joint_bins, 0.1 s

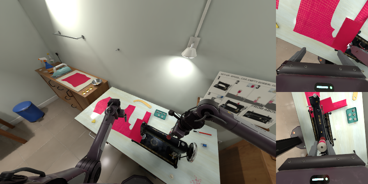R joints 52 59 -63 119 -78 -19 81, 410 -178 1082, 12 21 -97, 86 -50 0, 28. L joints 14 0 -3 82 4 -96 -2, 524 211 965, 0 0 -100, 0 -100 0, 110. Torso joints 946. Base. Camera 139 8 1662, 73 8 -68, 11 -99 0

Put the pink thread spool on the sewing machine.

131 129 123 128 131 129 128 1 128 128 128 128 128 128 128 255 127 128 128 128
